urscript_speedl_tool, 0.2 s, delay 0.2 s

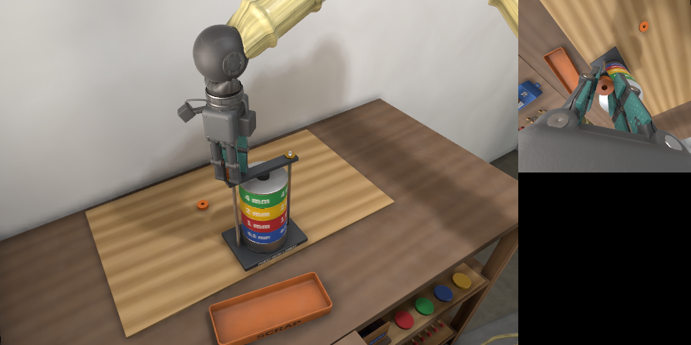R -66 483 574, 0 100 0, 34 0 94, 24. Base. Camera 748, -2 65 76, 100 3 0

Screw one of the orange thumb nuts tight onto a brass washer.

speedl(in_tool([0.003, -0.001, 0.001, 0.00, 0.00, 2.00]), a=5)
rq_move(222)
set_base([0.000, 0.000, 0.00])
